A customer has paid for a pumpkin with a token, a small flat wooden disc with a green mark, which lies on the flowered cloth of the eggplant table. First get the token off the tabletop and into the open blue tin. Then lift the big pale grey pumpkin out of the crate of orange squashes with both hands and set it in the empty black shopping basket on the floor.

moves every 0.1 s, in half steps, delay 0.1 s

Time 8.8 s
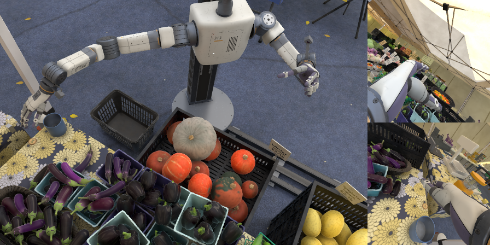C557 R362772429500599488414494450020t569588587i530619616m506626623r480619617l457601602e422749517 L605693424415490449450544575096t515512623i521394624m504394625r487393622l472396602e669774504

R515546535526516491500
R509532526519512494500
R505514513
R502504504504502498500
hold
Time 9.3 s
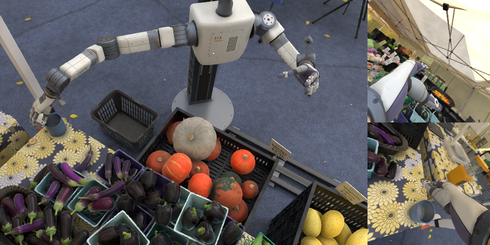C557 R364779435505600502409505458020t569588587i530619616m506626623r480619617l457601602e422749517 L605693424415490449450544575096t515512623i521394624m504394625r487393622l472396602e669774504

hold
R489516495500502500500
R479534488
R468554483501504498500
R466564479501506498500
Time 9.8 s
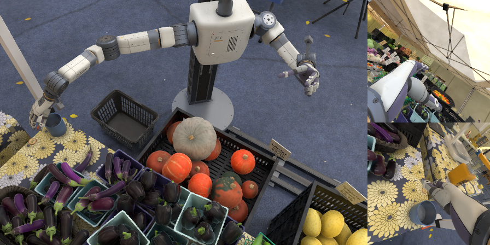C557 R362783434505600503409506459020t569588587i530619616m506626623r480619617l457601602e422748515 L605693424415490449450544575096t515512623i521394624m504394625r487393622l472396602e669774504

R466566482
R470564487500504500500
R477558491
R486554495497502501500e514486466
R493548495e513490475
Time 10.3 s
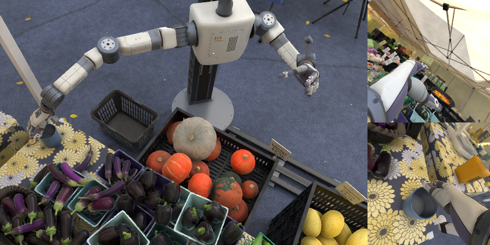C557 R354801430507600503408507462020t569588587i530619616m506626623r480619617l457601602e426740502 L605693424415490449450543575096t515512623i521394624m504394625r487393622l472396602e669774505

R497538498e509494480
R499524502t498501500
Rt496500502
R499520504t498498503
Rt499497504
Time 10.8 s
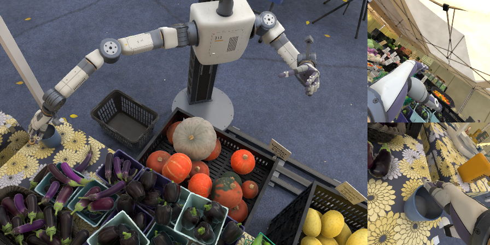C557 R354804429505600500407505462016t568591583i530619616m506626623r480619617l457601602e427739500 L606693424415490449450544575096t515512623i521394624m504394625r487393622l472396602e669774505

Rt500495505
R501506506t499495506
R501488506
R498468511504496501500t498496506
R493456514499488504500
